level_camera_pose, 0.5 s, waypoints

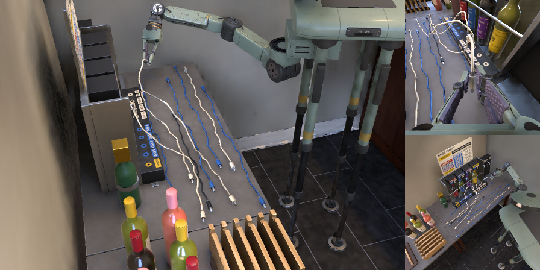R -279 961 1780, -17 62 -76, -98 -1 21, 14. Base. Camera 1924, -2 62 78, 100 3 0
R430740695483562424402499521014 B500500500

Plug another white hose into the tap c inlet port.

R434745665452513413413498548000
